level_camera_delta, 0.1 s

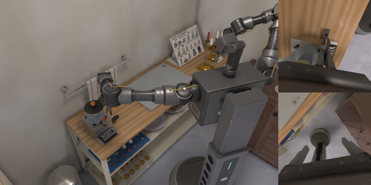R 564 919 1358, 0 100 0, 96 0 28, 110. L -256 1169 1141, 0 100 0, 70 0 -71, 7. Base. Camera 2094, -2 66 75, 100 4 0

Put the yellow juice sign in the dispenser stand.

R500500500 L505508505500500500493 B500500500
